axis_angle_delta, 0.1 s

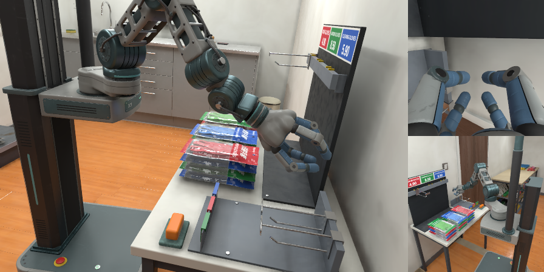R 745 -332 197, 88 -9 -47, 27 -73 63, 37, tips 0 -28 157, 28 0 158, 0 28 157, -28 0 157. Base. Camera 525 -979 489, -8 92 -38, 99 11 7

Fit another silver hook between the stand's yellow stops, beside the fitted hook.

position: 0.3 -4.0 -3.0; rotation: 0.53 -0.71 0.46 0.1; gripper: 3.7; thumb: 0.0 0.0 0.0; index: 0.1 0.0 0.0; middle: 0.0 0.1 0.0; ring: 0.0 0.0 0.0
base: 0.0 0.0 0.0
